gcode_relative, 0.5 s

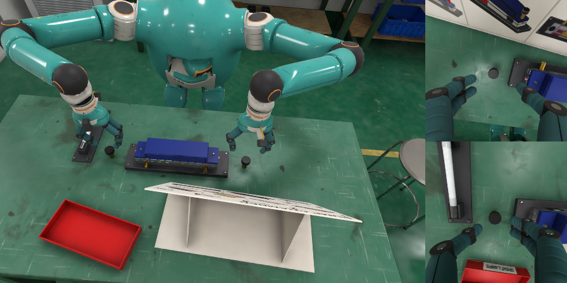R 512 -213 82, 3 8 -100, -13 99 8, 47, tips 0 -32 145, 12 31 147, -12 32 147. L 511 208 114, 0 -1 -100, 13 -99 1, 69, tips 0 44 146, 12 -42 147, -12 -42 147. Base. Camera 971 96 757, -59 1 -81, -6 100 6

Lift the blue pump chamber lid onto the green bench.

T1 G91 G1 X-0.2 Y-0.5 Z24.8 A5.6 B8.8 C-51.8 S47.3
T2 G91 G1 X-0.4 Y-88.1 Z13.8 A-1.9 B-8.1 C-45.8 S73.5
